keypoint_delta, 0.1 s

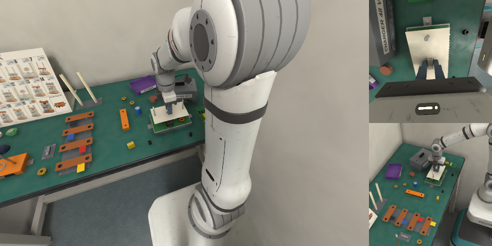R -70 473 474, 0 100 0, 34 0 -94, 18. Camera 555, 0 77 64, 100 0 0

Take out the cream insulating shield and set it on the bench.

R500500500506500483494500517
